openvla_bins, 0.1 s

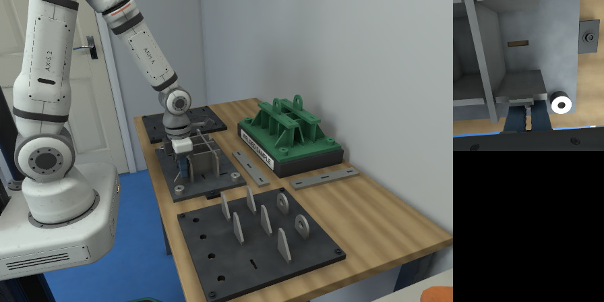R -126 62 925, 3 87 48, 35 44 -83, 6. Base. Camera 527, -3 -88 -48

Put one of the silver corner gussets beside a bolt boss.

128 128 128 128 128 128 48 128 128 128
